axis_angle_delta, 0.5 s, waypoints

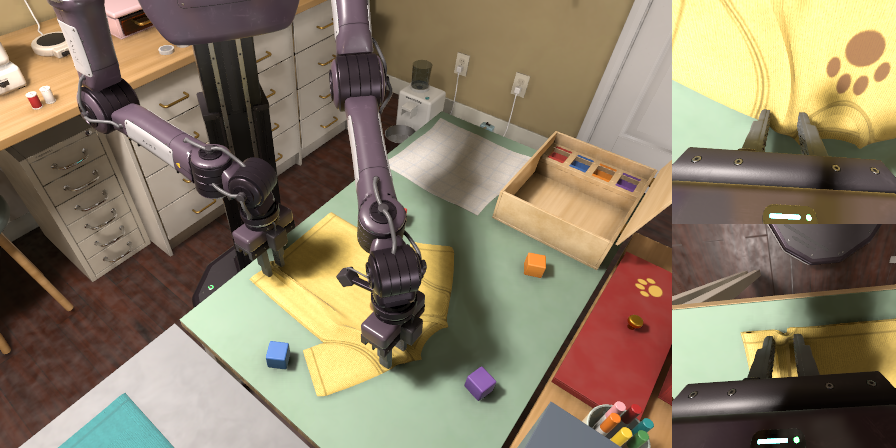R 360 -25 15, 8 4 -100, -50 87 0, 23. L 616 122 15, 8 4 -100, -50 87 0, 33. Base. Camera 978 -102 759, -66 23 -72, 33 94 -1

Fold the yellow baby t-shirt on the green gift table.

right position: -0.6 0.8 -0.3; gripper: 0.6
left position: -0.5 0.8 -0.3; rotation: -0.40 0.78 -0.47 0.1; gripper: 0.9
base: 0.0 0.0 0.0
